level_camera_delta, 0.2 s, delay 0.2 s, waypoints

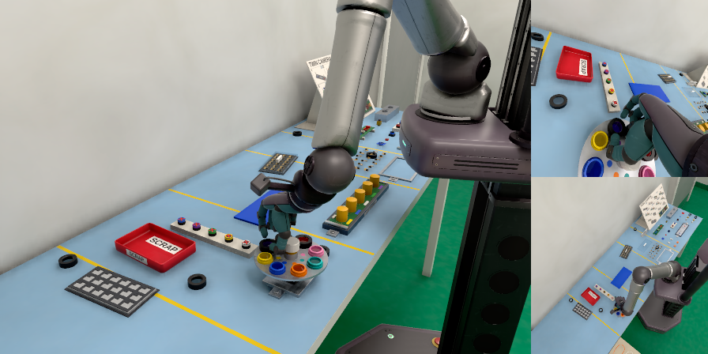R 7 456 702, -17 98 -4, -39 -3 92, 20, tips 19 23 108, 17 71 108, 6 44 63, -10 43 56, -22 42 51. Base. Camera 517, 0 41 91, 100 0 0

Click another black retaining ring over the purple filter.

R500500500500500500511t497492500i499507500m500500506r500497503l500500503 B500500500
